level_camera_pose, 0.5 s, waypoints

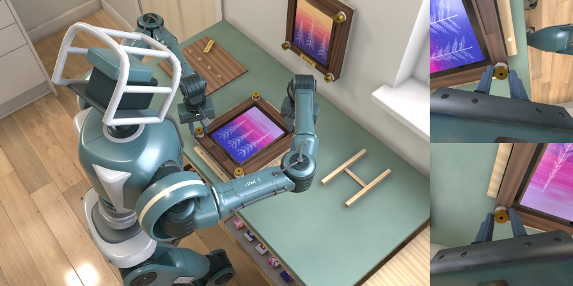R 183 1199 915, -1 100 1, -94 -1 35, 31. L -138 1199 929, -1 100 0, -98 -1 -18, 31. Base. Camera 1261, -6 81 59, 100 7 0
R546800479499600501406499535031 L465800482499600500402499482031 B500500500

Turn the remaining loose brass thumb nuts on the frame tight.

R546800479500600501430499571015 L466800482499600499403499525015
